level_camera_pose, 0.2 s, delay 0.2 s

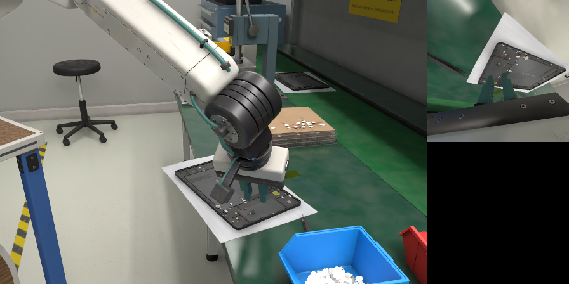R 77 366 584, 17 87 46, -94 0 34, 18. Camera 418, 0 41 91, 100 0 0
R519592396517587546406500534018

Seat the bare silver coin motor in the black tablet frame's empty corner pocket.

R518593397536573558415500553018
